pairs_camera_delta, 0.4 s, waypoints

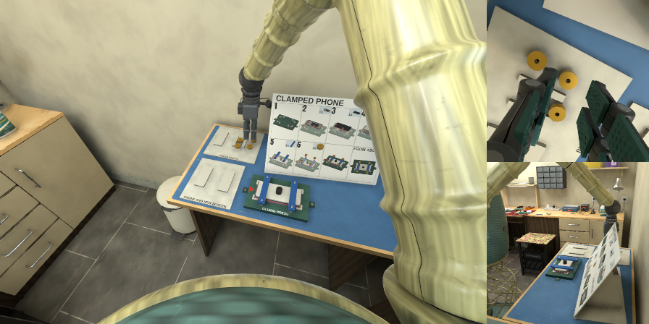R 29 -122 859, 0 71 71, -9 70 -70, 33. Base. Head 0 46. Camera 623, 0 -70 -72

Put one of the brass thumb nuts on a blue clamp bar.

position x=+18 y=-17 z=+46 rotation rx=+0.5 ry=+6.9 rz=+6.4 | base forward=+0 left=+0 turn_left=+0.0
